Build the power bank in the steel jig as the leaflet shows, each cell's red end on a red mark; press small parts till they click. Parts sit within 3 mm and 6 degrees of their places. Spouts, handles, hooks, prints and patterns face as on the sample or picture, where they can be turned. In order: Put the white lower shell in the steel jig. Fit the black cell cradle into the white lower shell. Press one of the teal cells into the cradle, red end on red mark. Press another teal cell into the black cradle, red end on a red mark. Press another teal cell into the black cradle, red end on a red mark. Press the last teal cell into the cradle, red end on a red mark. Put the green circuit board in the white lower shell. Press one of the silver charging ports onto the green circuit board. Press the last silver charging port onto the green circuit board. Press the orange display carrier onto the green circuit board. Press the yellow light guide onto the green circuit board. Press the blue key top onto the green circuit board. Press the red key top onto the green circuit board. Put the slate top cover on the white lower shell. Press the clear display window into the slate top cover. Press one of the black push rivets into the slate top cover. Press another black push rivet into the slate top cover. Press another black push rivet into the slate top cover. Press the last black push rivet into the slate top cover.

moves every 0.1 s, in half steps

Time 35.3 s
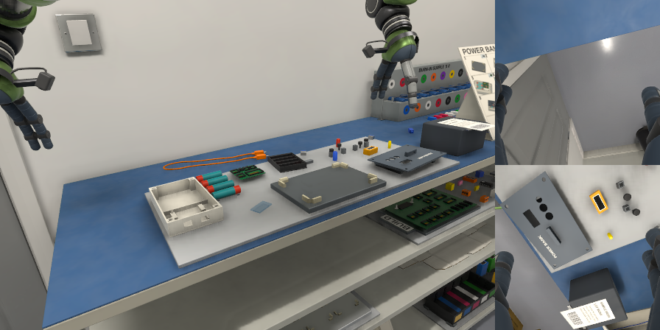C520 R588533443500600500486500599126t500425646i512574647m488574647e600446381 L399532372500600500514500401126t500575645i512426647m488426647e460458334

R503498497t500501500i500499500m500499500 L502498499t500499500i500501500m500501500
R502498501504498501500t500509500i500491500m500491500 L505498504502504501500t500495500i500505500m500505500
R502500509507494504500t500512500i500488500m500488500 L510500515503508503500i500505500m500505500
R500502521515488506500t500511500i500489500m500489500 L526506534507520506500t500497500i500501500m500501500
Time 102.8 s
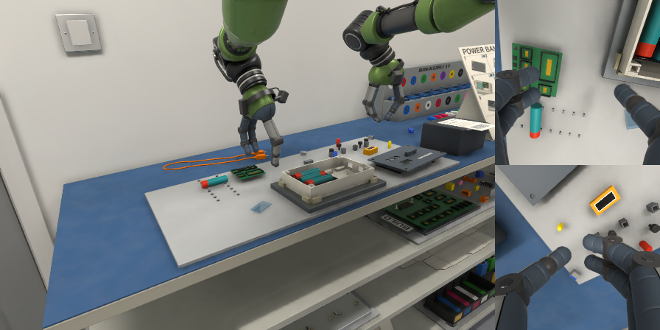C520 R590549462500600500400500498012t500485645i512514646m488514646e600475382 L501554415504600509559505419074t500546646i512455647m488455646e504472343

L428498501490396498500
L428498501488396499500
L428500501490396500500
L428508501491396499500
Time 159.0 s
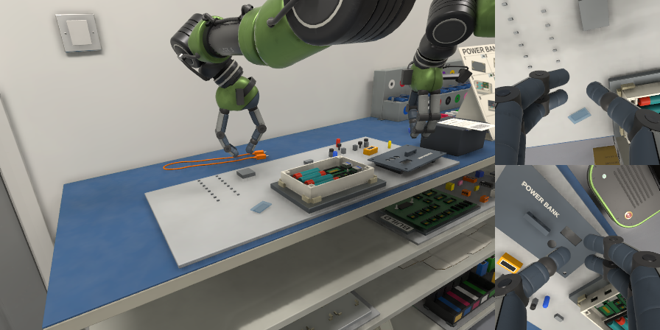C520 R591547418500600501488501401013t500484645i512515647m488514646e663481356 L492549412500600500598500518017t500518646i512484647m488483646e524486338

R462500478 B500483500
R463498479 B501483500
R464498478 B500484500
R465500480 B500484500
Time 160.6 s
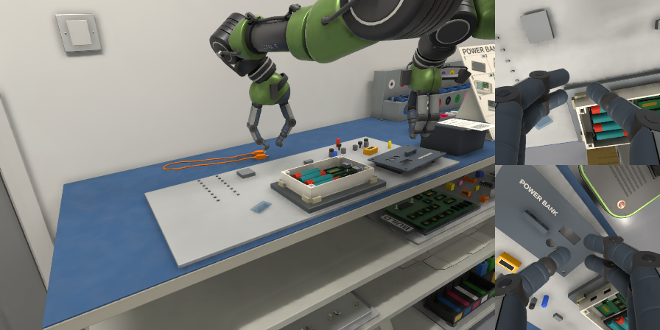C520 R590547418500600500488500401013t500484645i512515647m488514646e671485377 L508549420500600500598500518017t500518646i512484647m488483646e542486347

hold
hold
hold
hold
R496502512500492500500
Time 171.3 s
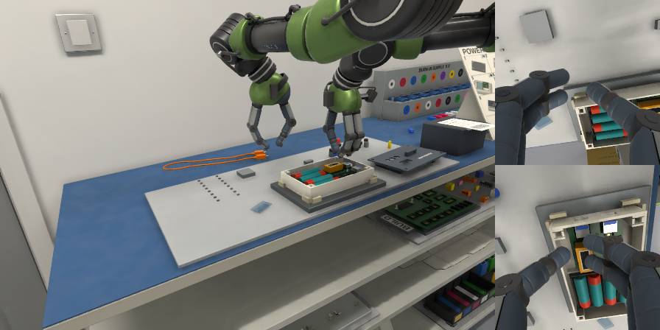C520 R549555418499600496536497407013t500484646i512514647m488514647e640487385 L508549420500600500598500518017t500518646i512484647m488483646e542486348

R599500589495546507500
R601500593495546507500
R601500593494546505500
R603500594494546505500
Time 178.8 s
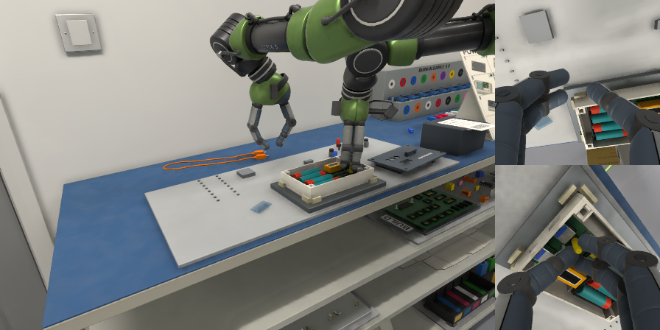C520 R550561408490598483479481404000t500492645i512509647m488503645e635486386 L509549420500600500598500518017t500518646i512484647m488483646e542486348

hold
hold
hold
R501504498t500507497i500488494m500497498
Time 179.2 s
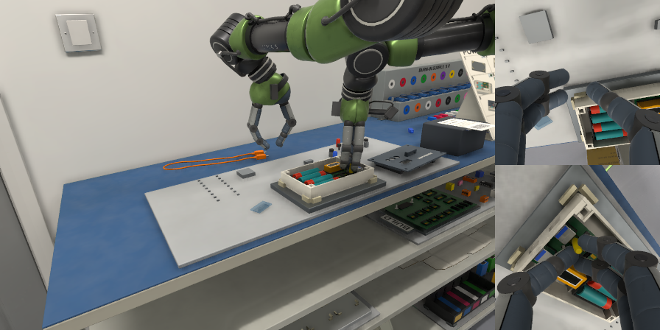C520 R550561408490598483479481404000t500492645i512509647m488503645e635486386 L509549420500600500598500518017t500518646i512484647m488483646e542486348

R503510500t500513494i500483492m500492496
R503514500t500516491i500480490m500490494
R504516498t500516492
hold
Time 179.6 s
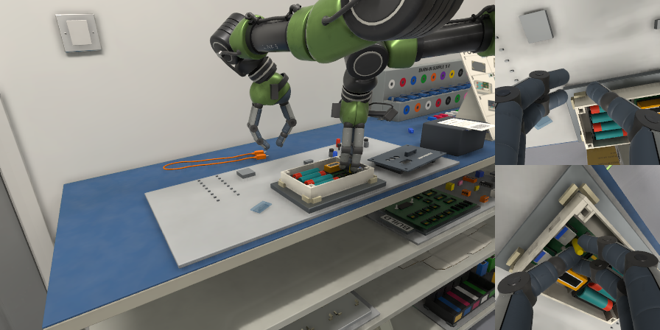C520 R550562408489598483479481404000t500494643i512509646m488500643e635486386 L509549420500600500598500518017t500518646i512484647m488483646e542486348

Rt500514493m500492496
Ri500480490
R506510499
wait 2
R503500500
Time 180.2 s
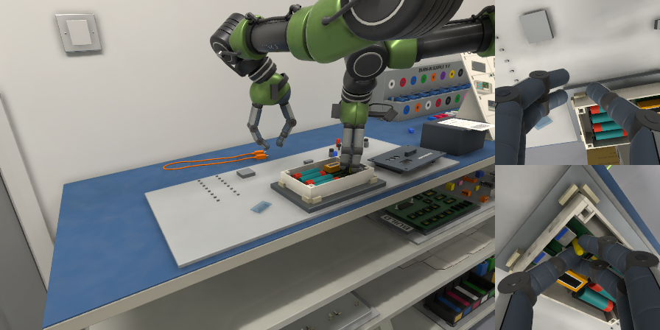C520 R550562408489598483479481404000t500495643i512509646m488500643e635486386 L509549420500600500598500518017t500518646i512484647m488483646e542486348

R503492500t500510496i500484493m500494497
R503492500t500504499i500494498m500498499
Rt500500499i500501500m500501500
Rt500499499i500502500m500502500
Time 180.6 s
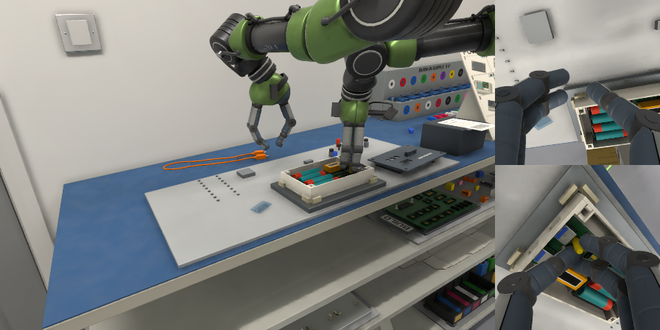C520 R550561408490598483479481404000t500493644i512511647m488501644e635486386 L508549421500600500598500518017t500518646i512484647m488483646e542486348

Rt500498499i500502499m500503500
hold
hold
hold
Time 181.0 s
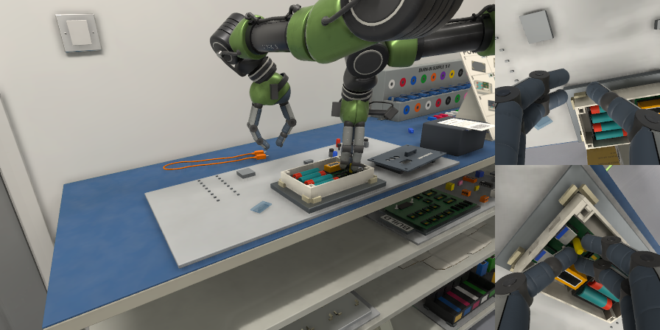C520 R550561408490598483479481404000t500491643i512512646m488504643e635486386 L509549420500600500598500518017t500518646i512484647m488483646e542486348

hold
hold
R501496498 L504498501
R503486500 L514500505499504502500
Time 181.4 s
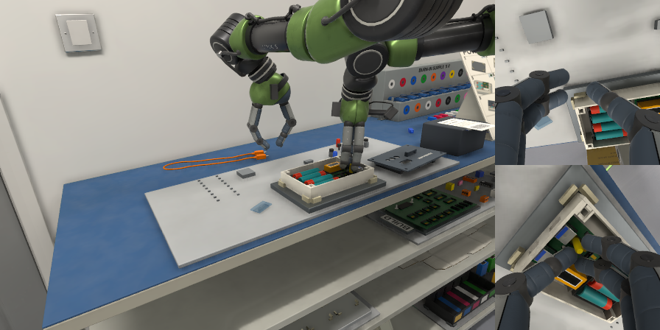C520 R550561408490598483479481404000t500491643i512512646m488504643e635486386 L509549421500600500598500518017t500518646i512484647m488483646e542486348

R504472501 L530502513499508504500
R514454508501500498500 L558504526497514508500
R528444519504500498500t500499501m500504501 L585506540496522509500
R553448539506500495500t500497502i500500501m500506502 L608508551495526511500
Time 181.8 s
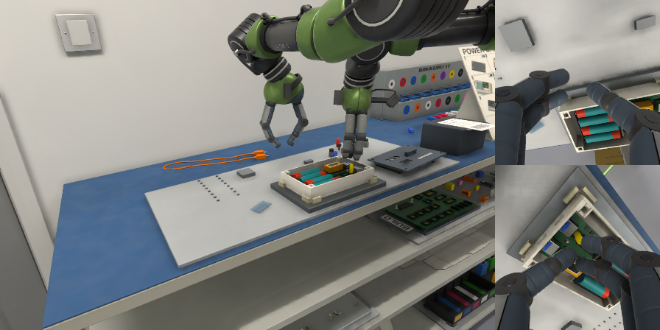C520 R552554410490598484478482404002t500490644i512512646m488506644e637487386 L518550425496600498599504509017t500518646i512484647m488483646e544486348

R576462558509500494500t500493502i500504501m500511503 L620510559494530513500
R593476573512500494500t500493501m500509502 L626512561492532514500
R601486578513500492500 L625516563492532514500
R605490581516500491500m500503500 L621528558492532511500
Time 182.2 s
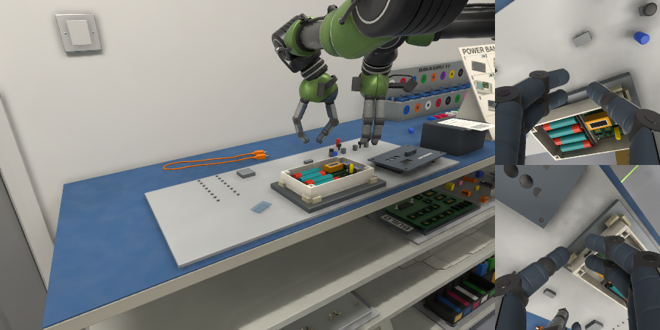C520 R567550422494599490478488403015t500483645i512516647m488515646e647488384 L537552435487599495599513491017t500518646i512484647m488483646e547485355

R603494579516500491500m500502500 L611538554493528510500
R600494577516500491500 L589540540493522507500
R594494571513500492500 L563534529497516505500
R576496556510500492500 L536520515
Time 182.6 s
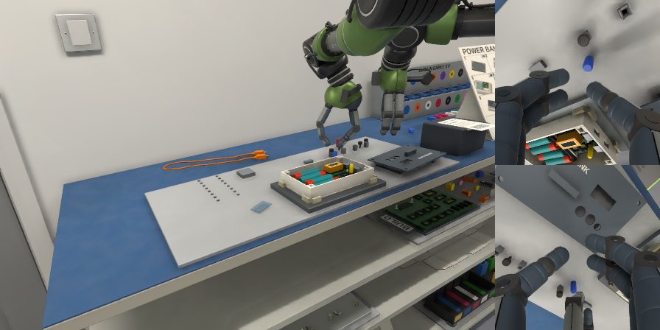C520 R581549433498600496478496403016t500483645i512516647m488516646e656487381 L551558442482598493597516479017t500518646i512484647m488483646e551482365

R553496539508500496500 L515510506500504500500
R528498519
hold
hold
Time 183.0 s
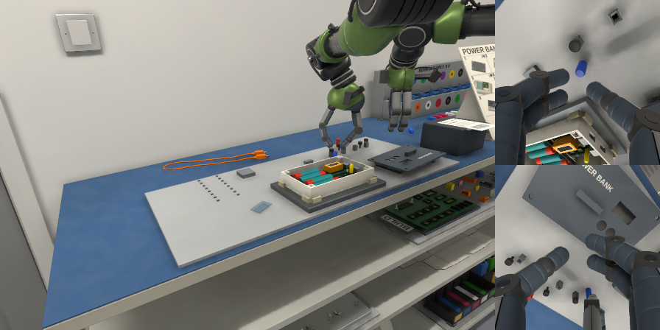C520 R588549439500600500478499403016t500483645i512516647m488516646e659487379 L553559443482598493596516478017t500518646i512484647m488483646e551481366

hold
hold
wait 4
L501506498
L501514498499498502500
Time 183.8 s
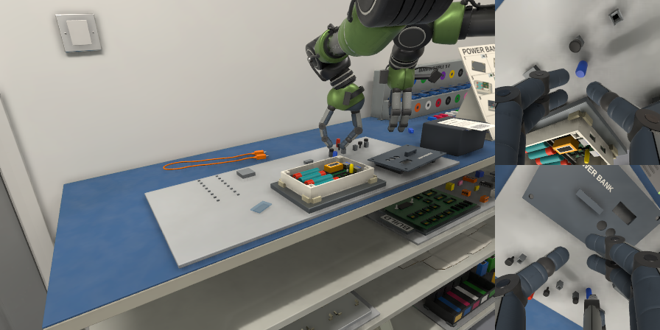C520 R588549439500600500478500403016t500483645i512516647m488516646e659487379 L552560443482598493596516478017t500518646i512484647m488483646e551481366

L501522498
L500528497
L500528497
L500526497
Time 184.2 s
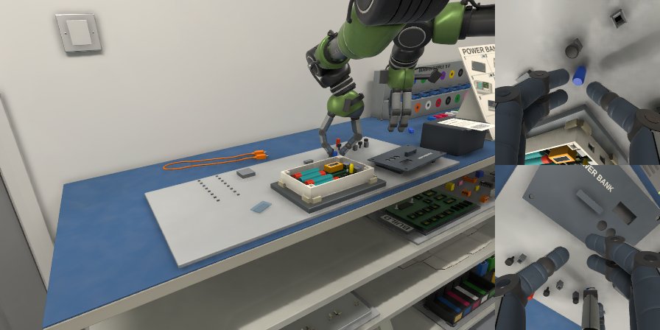C520 R588549439500600500478500403016t500483645i512516647m488516646e659487379 L552564443481598493596517478017t500518646i512484647m488483646e551481368

hold
L500508500
hold
Lt500495500i500504500m500504500
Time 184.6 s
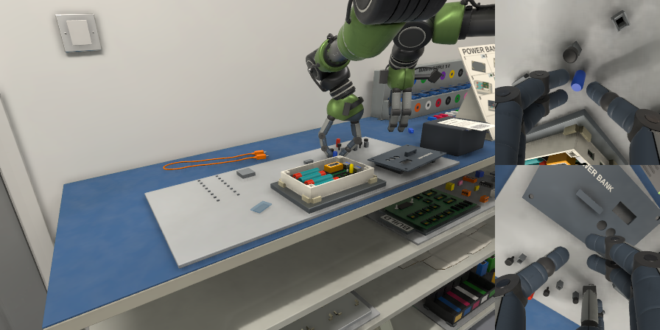C520 R588549439500600500478500403016t500483645i512516647m488516646e659487379 L552566443481598493596517478017t500518646i512484647m488483646e551480369

Li500505500
Lt500495500i500505500m500504500
Lt500494500i500505500m500505500
Lt500494500i500505500
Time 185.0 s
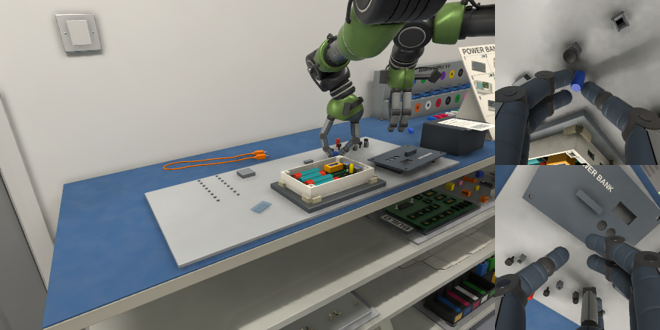C520 R588549439500600500478500403016t500483645i512516647m488516646e659487379 L552566443481598493596517478006t500512646i512488647m488489646e551480369

Lt500500499i500501500m500505500
Lt500501499i500500499m500505500
Lm500505500
Lt500497499i500503499m500500499
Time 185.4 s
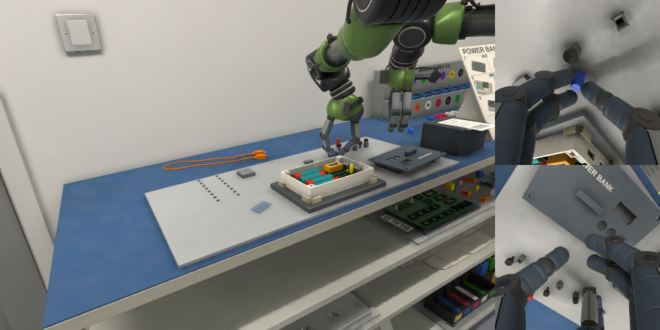C520 R588549439500600500478500403016t500483645i512516647m488516646e659487379 L552566443481598493596517478005t500513645i512488647m488494647e551480369

Lt500494498i500506498m500501498
Lt500491497i500508498m500503498
Lt500491496i500509497m500504498
Lt500492497
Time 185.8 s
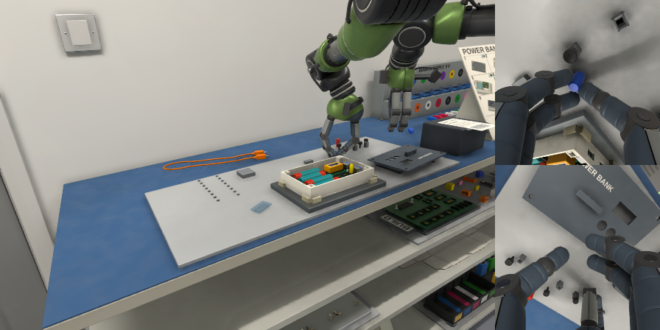C520 R588549439500600500478500403016t500483645i512516647m488516646e659487379 L552566443481598493596517478000t500509644i512488647m488496644e551480369

Lt500494497i500510496
Lt500494498m500501500
hold
hold
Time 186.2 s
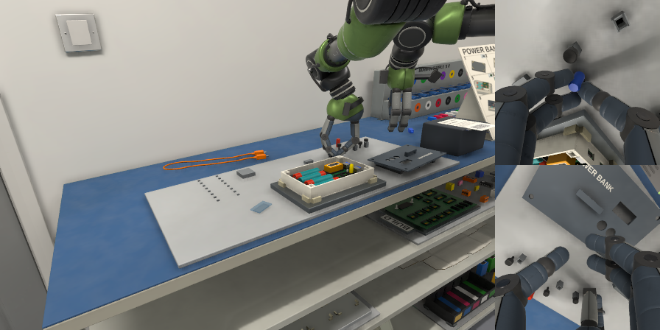C520 R588549439500600500478500403016t500483645i512516647m488516646e659487379 L552566443481598493596517478000t500509645i512488647m488497644e551480369

L500486497
L500470497
L500452497
L502440494
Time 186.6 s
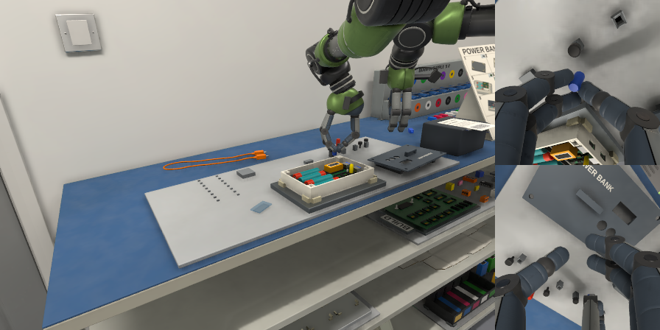C520 R588549439500600500478500403016t500483645i512516647m488516646e659487379 L552562443481598493596517478000t500509645i512488647m488497644e551481368

L500434483500502500500
L498434464502504501500
L493450434503508502500
L490468403504514505500
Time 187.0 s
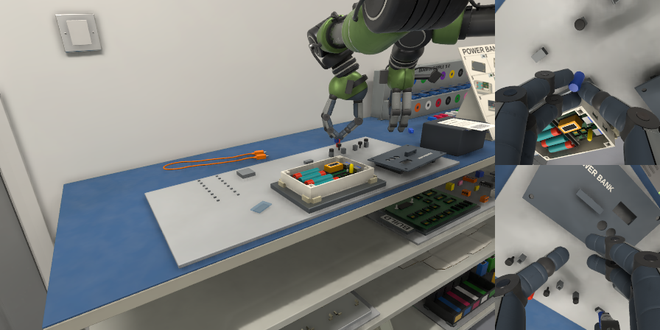C520 R588549439500600500478500403016t500483645i512516647m488516646e659487379 L552551437481598495596517476000t500509645i512488647m488497644e551483360

L487486379505518506500
L485494368505518506500
L485502365504518508500
L486508373504518508500
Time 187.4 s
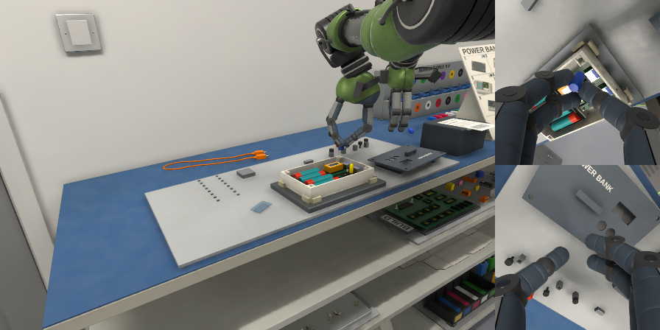C520 R588549438500600500478500403016t500483645i512516647m488516646e659487379 L549551416477597500592522467000t500509645i512488647m488497644e553487338

L491520398503514507500
L493530427502510504500
L497534459
L499532480
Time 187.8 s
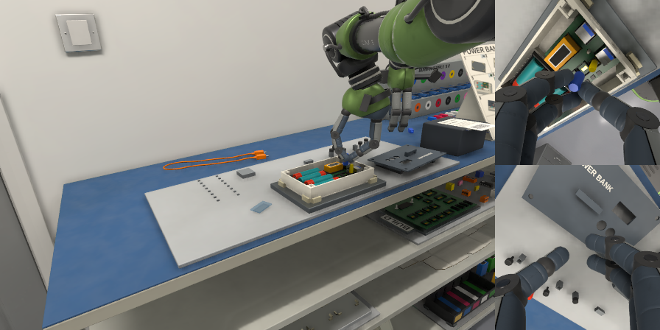C520 R588549439500600500478500403016t500483645i512516647m488516646e659487379 L548555404475597503589524462000t500509645i512488647m488497644e554487324

L500522493
hold
hold
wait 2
L501502498
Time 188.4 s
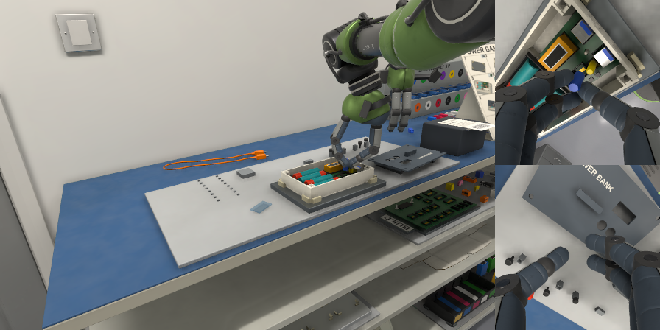C520 R588549439500600500478500403016t500483645i512516647m488516646e659487379 L548557404475597503589524462000t500509645i512488647m488497644e554487324

L500504500498500499500
L502508501
L502510501
L501512498
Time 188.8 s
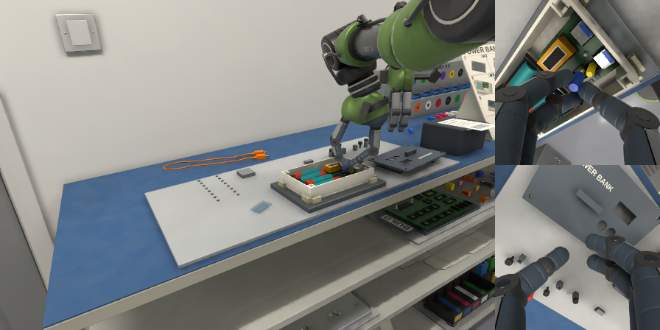C520 R588549439500600500478500403016t500483645i512516647m488516646e659487379 L548558404475597502589524462000t500509645i512488647m488497644e554487325

L501512498
hold
L501504498t500495498i500511496
hold
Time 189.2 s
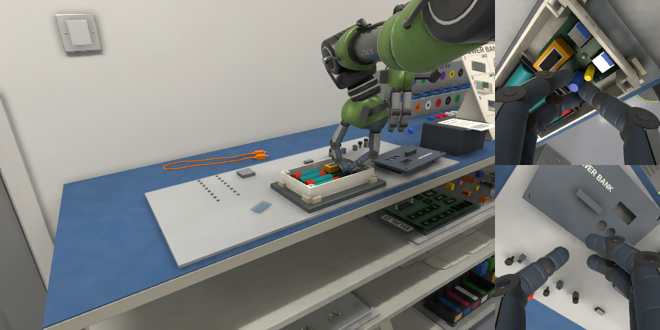C520 R588549439500600500478500403016t500483645i512516647m488516646e659487379 L548560404475597502589524462000t500509645i512488647m488497644e554487325

hold
L501506498t500493497i500513495m500502499
L500510497t500486493i500518492m500507497
L501514496t500483491i500520490m500509495
L501516496i500521490
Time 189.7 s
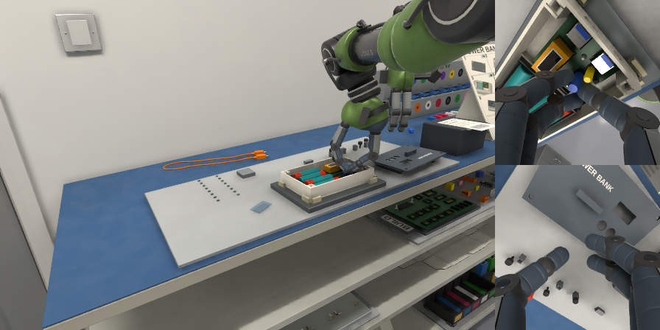C520 R588549439500600500478500403016t500483645i512516647m488516646e659487379 L548561404475597502589524462000t500508644i512488647m488499643e554487325

L501514496
Lt500486493
R498500499
hold
hold
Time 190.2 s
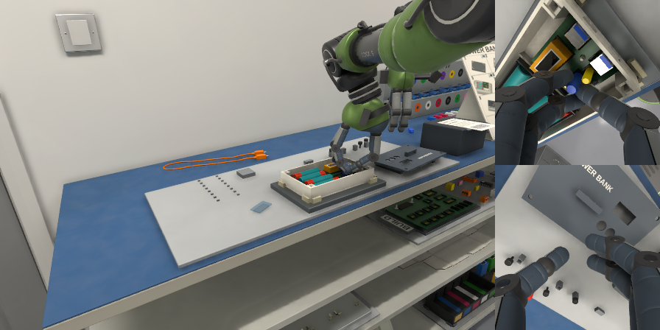C520 R588549438500600500478500403016t500483645i512516647m488516646e659487379 L548561404475597503589524462000t500507643i512487646m488501642e554487325

R493500510500508500500 L500502497
R485502521500518503500 L498494499t500490496i500517493m500505498
R468504546501538506500 L498492499t500496498i500506498m500502499
R453506564502556511500 Lt500500499i500499500m500499500
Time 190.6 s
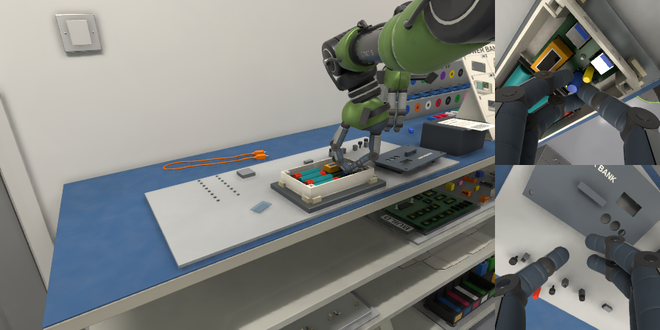C520 R586549441498600500469499405016t500483645i512516647m488516646e655488381 L548561404475597502589524462000t500508644i512487647m488500643e554487325

R439508584501572513500 Lt500501499i500498500m500498500
R432510594501582516500 L501496498t500502500i500498500m500497500
R427512600499586516500 L501484498504502501500t500501500
R427516600497586518500 L498470496509504501500
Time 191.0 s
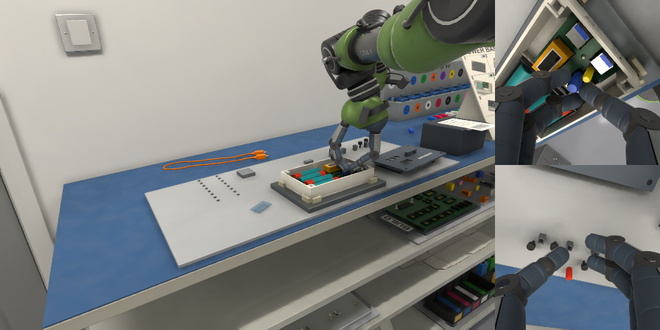C520 R575551456491600502432495426016t500483645i512516647m488516646e638486392 L548560404475597502589524462002t500510643i512485647m488498643e554487325

R432526594495582518500 L486452485516514501500
R442534584494574515500 L470442474518528503500
R456536562494556513500 L443450455517552507500t500501501i500501500m500494502
R471532541496538509500 L422466441511574512500t500506502i500498500m500488503
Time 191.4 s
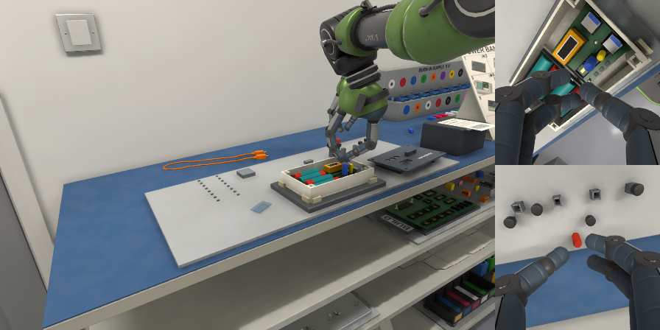C520 R564556471483599504409486461016t500483645i512516647m488516646e622480407 L543552402475596515583529452003t500510644i512485647m488496643e556486316

R486522520 L408482429501588520500t500515502i500490500m500480503
R496510509500508503500 L402490424490596525500t500514501m500483502
L399494425479598527500t500510500m500488501
L396496425470598525500
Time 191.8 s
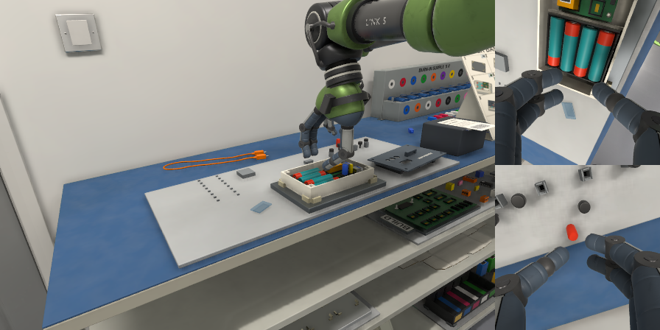C520 R562559474481598505406484470016t500483645i512516647m488516646e619477411 L528549390476593526545535418031t500525645i512476647m488477646e561484309

R501500498 L395496427460598519500t500502500
L394496428453598511500
L396496429451598497500
L401496433451592486500
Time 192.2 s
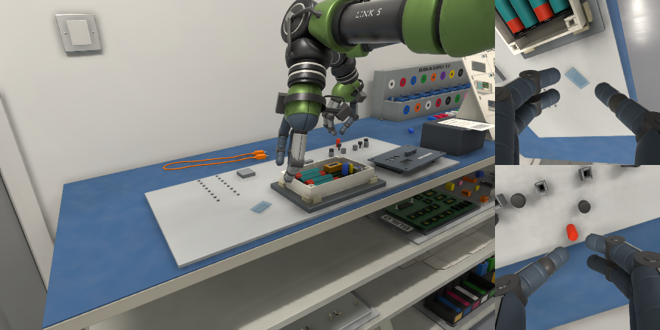C520 R562559474481598505406484470016t500483645i512516647m488516646e619477411 L511549379482597517491516402034t500526645i512475647m488475646e565485312

L419496445457576477500
L440496460467554477500
L464496478480532483500
hold
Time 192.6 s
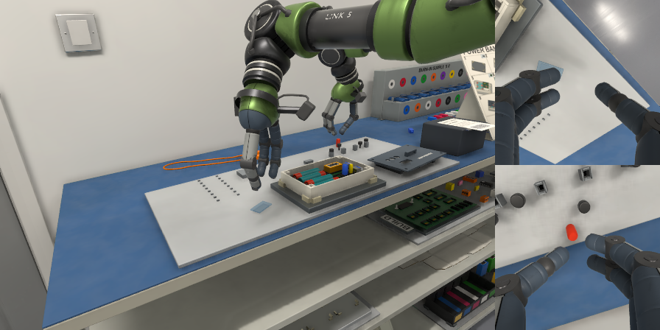C520 R562559474481598505406484469016t500483645i512516647m488516646e619477411 L500548371498600501458501409034t500526645i512475647m488475646e563486320

hold
hold
hold
L502500501500500500500
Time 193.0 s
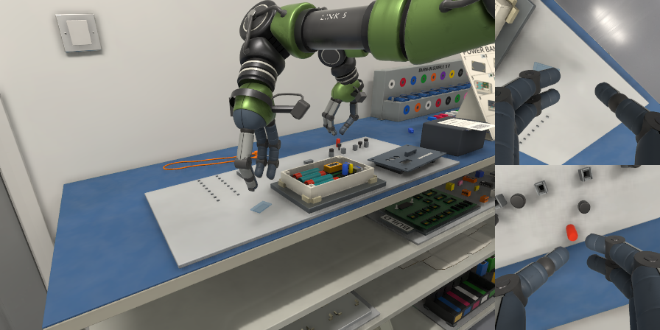C520 R562559474481598505406484469016t500483645i512516647m488516646e619477411 L499548370500600500456500410034t500526645i512475647m488475646e563486321

R503504500
R503510500
R506520499500498500500
R506526499
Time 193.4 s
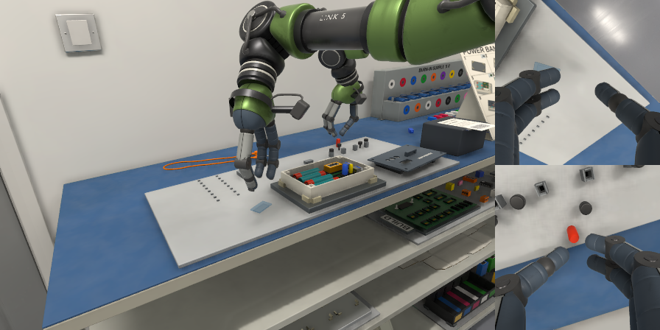C520 R562560474481598505406484469016t500483645i512516647m488516646e618477411 L499549371500600500456500410034t500526645i512475647m488475646e563486321

R506528499
R503526500
R501520498
R501512498
